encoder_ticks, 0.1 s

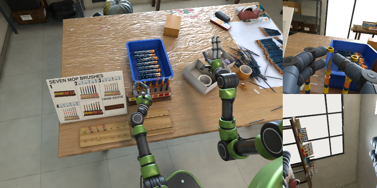R joints 25 5 131 0 -70 0, 598 -462 1159, 88 -41 26, -23 11 97, 126, tips 0 -75 146, 12 74 147, -12 74 147. L joints -20 16 78 87 -39 5, 720 -88 954, 94 -33 -1, -33 -94 1, 7, tips 0 12 146, 12 -13 147, -12 -13 147. Torso joints 583. Base. Camera 195 296 1912, 41 -32 -85, -57 -82 3
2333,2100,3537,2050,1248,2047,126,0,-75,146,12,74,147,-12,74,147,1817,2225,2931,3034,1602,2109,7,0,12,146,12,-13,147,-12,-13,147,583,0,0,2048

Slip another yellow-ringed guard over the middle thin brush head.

2333,2099,3537,2049,1249,2046,126,0,-75,146,12,74,147,-12,74,147,1817,2228,2912,3054,1603,2083,0,0,6,144,12,-8,145,-12,-8,145,583,0,0,2048
